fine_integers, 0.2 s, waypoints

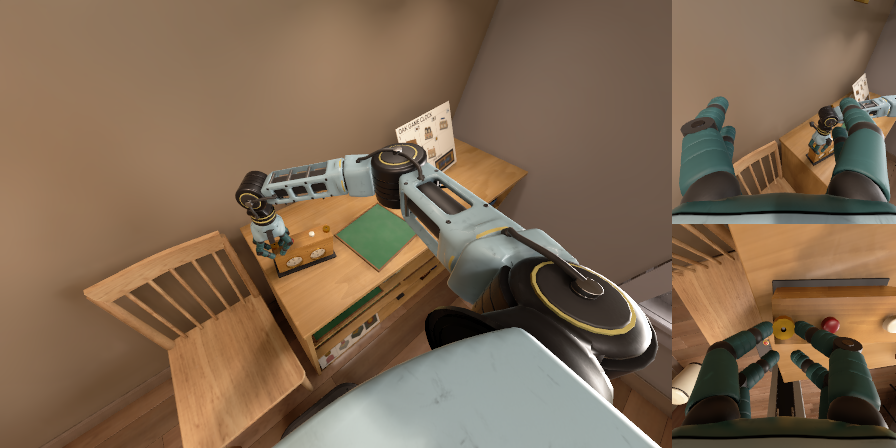R 535 -105 130, 0 0 -100, -18 -98 0, 19, tips 18 -18 131, 19 18 132, -19 15 130, -19 -13 131. L 436 198 561, 79 -60 -14, -61 -79 -1, 112, tips 19 66 131, 19 -66 131, -19 -66 131, -19 66 131. Base. Head -33 48. Camera 119 -42 672, 55 -37 -75, -55 -83 0
53482,-10508,13019,31266,-2825,15,1948,1840,-1807,13130,1857,1761,13157,-1857,1529,13048,-1857,-1309,13053,43560,19762,56124,19885,-6824,17281,11170,1858,6612,13103,1857,-6615,13100,-1857,-6615,13100,-1857,6615,13100,0,0,0,-5836,8450

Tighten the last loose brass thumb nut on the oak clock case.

54038,-9504,13050,29009,-12063,21,366,1842,-939,12871,1857,306,12605,-1857,506,12670,-1857,-233,12593,43566,19808,56118,19889,-6831,17278,11170,1858,6612,13103,1857,-6616,13100,-1857,-6616,13100,-1857,6616,13100,-1,-8,-1,-5833,8447
